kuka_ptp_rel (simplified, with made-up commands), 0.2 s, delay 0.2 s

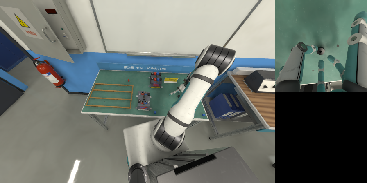R joints 51 39 106 0 34 123, 387 -398 45, 0 0 -100, -99 -11 0, 41, tips 0 -28 147, 112 -36 130, 17 23 146, -16 23 146, -112 -36 130. Torso joints 692. Base. Camera 11 164 829, 56 -16 -82, -27 -96 0

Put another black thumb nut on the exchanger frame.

PTP_REL {A1 -0.03, A2 0.23, A3 -0.02, A4 0.00, A5 -0.20, A6 0.03}
GRIP(40.8)
